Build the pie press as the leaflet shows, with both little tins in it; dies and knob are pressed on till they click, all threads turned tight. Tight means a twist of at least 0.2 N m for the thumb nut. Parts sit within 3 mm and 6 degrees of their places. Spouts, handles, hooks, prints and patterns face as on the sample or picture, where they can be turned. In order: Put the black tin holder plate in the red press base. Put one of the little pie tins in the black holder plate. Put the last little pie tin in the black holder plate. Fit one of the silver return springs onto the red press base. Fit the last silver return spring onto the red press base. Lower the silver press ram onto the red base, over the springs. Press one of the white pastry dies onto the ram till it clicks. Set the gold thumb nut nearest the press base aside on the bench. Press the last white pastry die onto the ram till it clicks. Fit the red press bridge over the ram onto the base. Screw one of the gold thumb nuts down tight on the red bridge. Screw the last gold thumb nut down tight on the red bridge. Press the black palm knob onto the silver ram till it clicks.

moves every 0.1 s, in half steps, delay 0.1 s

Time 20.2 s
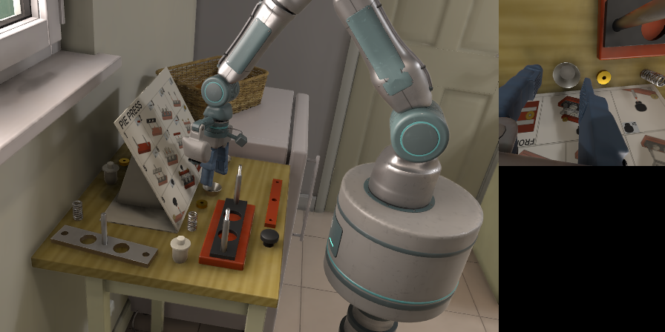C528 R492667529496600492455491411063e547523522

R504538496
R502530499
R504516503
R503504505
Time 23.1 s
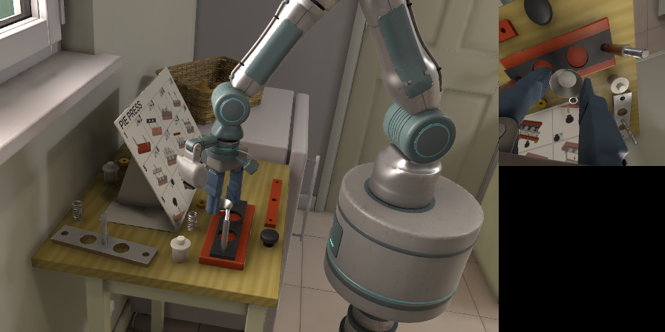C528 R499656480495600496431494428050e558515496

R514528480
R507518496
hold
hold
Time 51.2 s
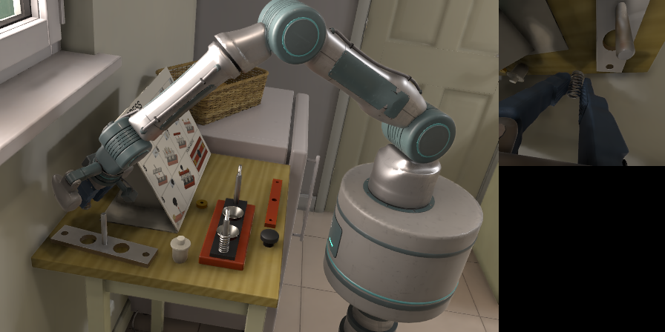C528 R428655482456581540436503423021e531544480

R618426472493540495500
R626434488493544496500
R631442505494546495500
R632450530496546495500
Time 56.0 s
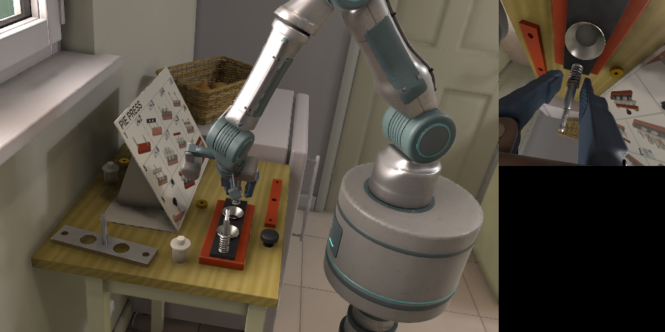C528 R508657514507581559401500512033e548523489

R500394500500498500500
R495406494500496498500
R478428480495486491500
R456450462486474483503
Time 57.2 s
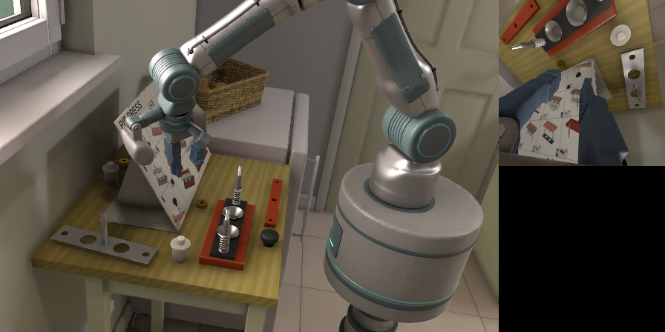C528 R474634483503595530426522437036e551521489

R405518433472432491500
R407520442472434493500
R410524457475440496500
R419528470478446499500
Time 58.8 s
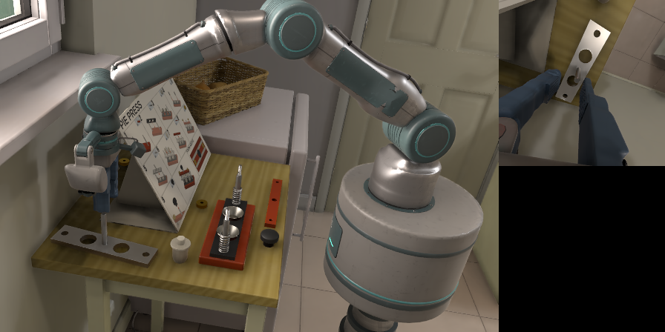C528 R440652466500600500493500400036e526548487

R502570502
R502568502
R502564502
R502550502
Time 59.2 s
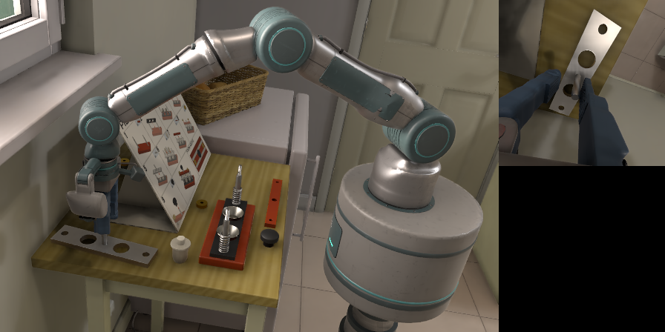C528 R440666466500600500493500400036e522555486

R502534502
R502516504
R502502506
R502496506
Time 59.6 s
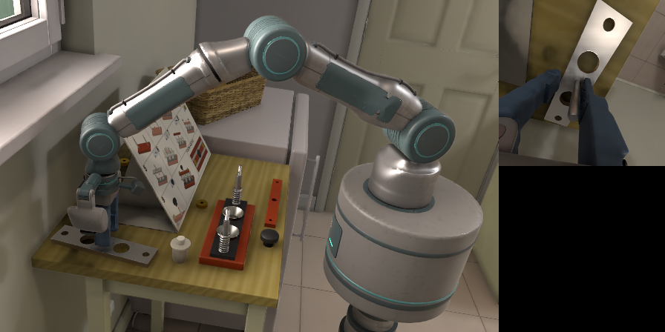C528 R440673466500600500493500400036e520559486

hold
R502498502500498500464
hold
R502496502
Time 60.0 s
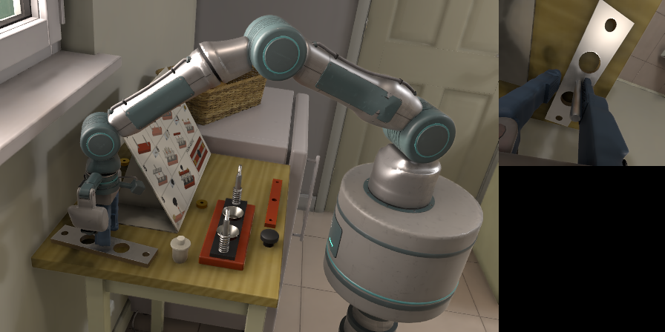C528 R440673467500600500494500400036e520559486

hold
hold
hold
hold
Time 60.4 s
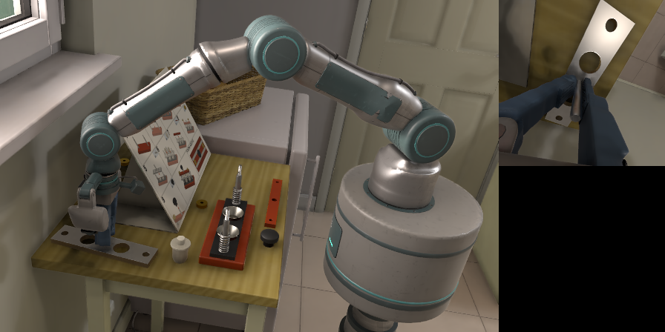C528 R440673467500600500494500400011e520559486

hold
hold
hold
R504494502
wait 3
R504472502500502500500
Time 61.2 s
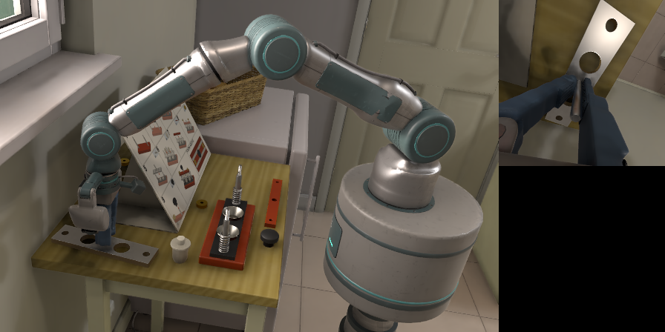C528 R440673467500600500494500400011e520558486

R508446500500504500500
R521414489498510498500
R537398478498520496500
R561390467497532494500
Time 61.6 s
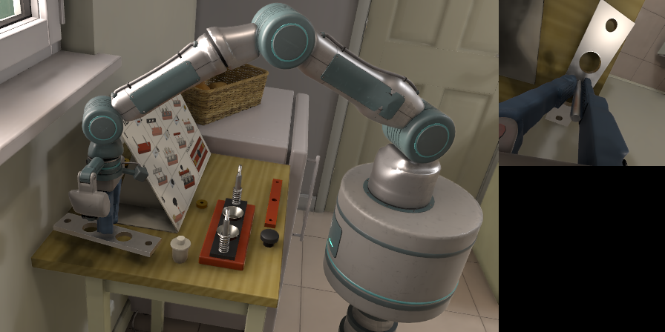C528 R443661465501600499489499401011e523553486

R582394461499540494500
R599408462499546496500
R607420468499548498500
R612432485499550498500
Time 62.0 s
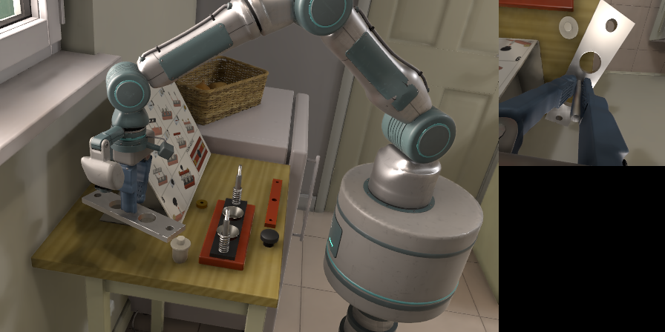C528 R459642458503600498461500408011e536535485

R608438504499554498500
R604444536501560497500
R604448565502566499500
R600454590503570497500
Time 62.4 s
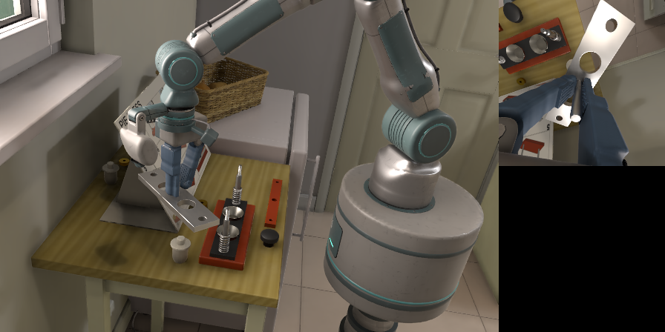C528 R480630460502600498428500430011e555518488

R596462600504570498500
R585472596504564498500
R577480588504556500500
R562494574504546500500
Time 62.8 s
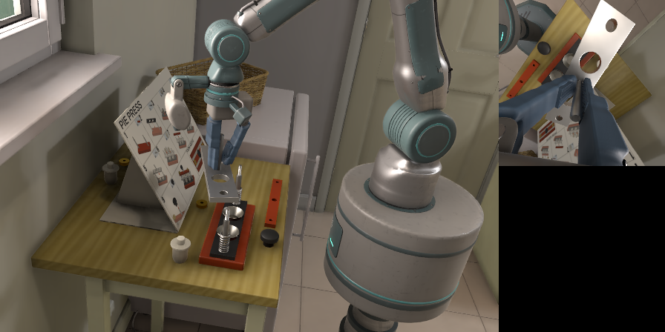C528 R499623479501600499405501470011e574507498

R546510560504538499500
R528524538502524498500
R514528518502512500500
R507518507
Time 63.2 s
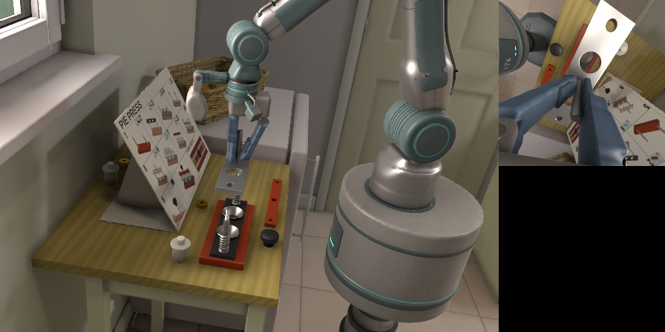C528 R507626489501600500400501493011e582504503

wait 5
R502498500
hold
hold
hold
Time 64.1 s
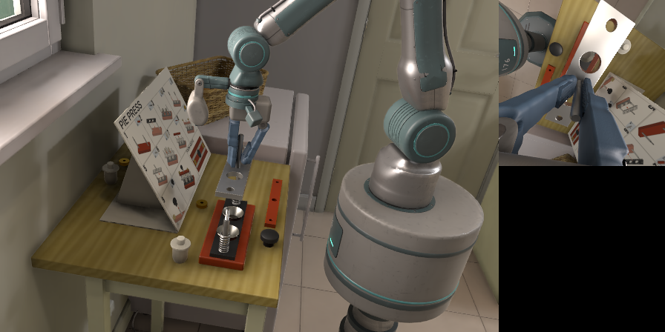C528 R507628489501600501400501493011e581505502

R502516500
R500536498
R500550498
R502550500500498500500
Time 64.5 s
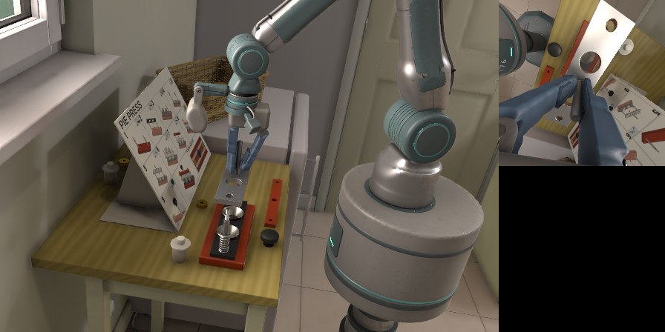C528 R507633489501600501400501493011e578505502

R504542502
R502532502
R502516500
hold
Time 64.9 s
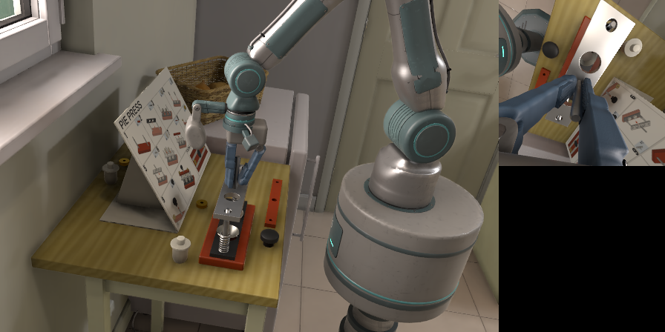C528 R507642489501600501400501492011e572508501

hold
hold
R502516502
R500534502
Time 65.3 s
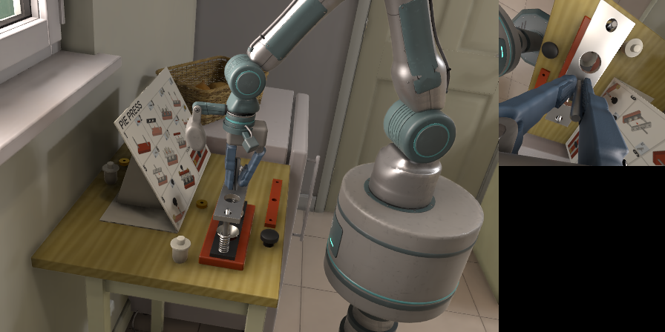C528 R507642489501600501400501492011e571508500

R500542500
R502536500
R502526500
R502518502
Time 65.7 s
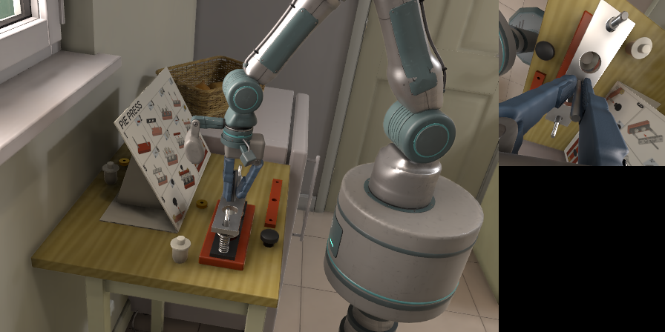C528 R507651489501600501400501492011e565511499

R502508502
hold
hold
R502498500500500500511
hold
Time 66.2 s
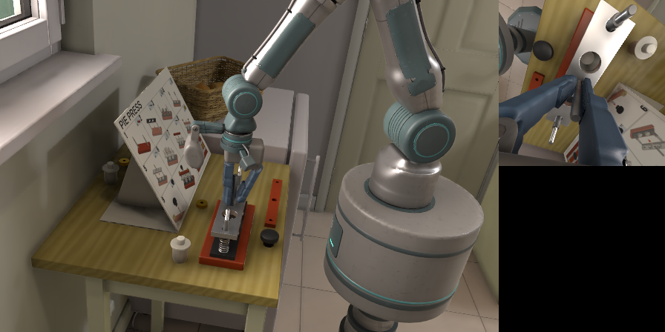C528 R507653489501600501400501492011e563512499

hold
hold
hold
R500498500
R498498500
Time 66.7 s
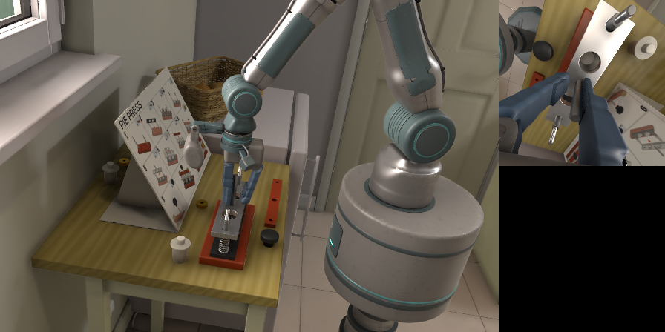C528 R507653489501600501400501492022e563512499

hold
R500498502
hold
hold
R502476500
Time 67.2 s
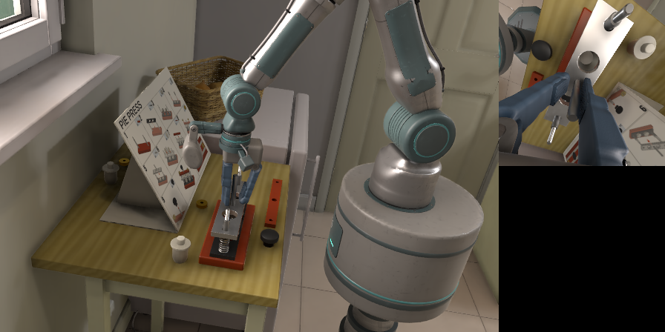C528 R506653489501600501400501492022e563512499

R502454500
R502428500
R502418500
R500422498
